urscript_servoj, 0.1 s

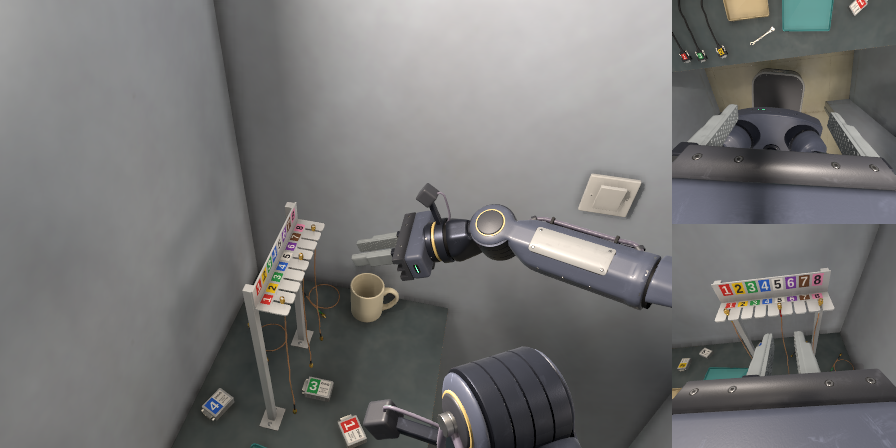R joints 24 17 6 79 36 28 -65, 644 -391 1198, 89 18 -43, 19 -98 -1, 24. L joints -49 31 0 51 -14 113 45, 377 -29 1281, 0 0 -100, 0 -100 0, 110. Torso joints 515. Camera 393 193 1859, 33 -65 -68, -89 -45 -1
servoj([0.4205, 0.2902, 0.1087, 1.3814, 0.6334, 0.4939, -1.1376]) # right
rq_move(198) # right
servoj([-0.8623, 0.5385, -0.0028, 0.8910, -0.2445, 1.9708, 0.7936]) # left
rq_move(0) # left
set_torso([0.515])

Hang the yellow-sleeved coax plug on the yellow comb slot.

servoj([0.4864, 0.3237, 0.2009, 1.3748, 0.7626, 0.4384, -1.2925]) # right
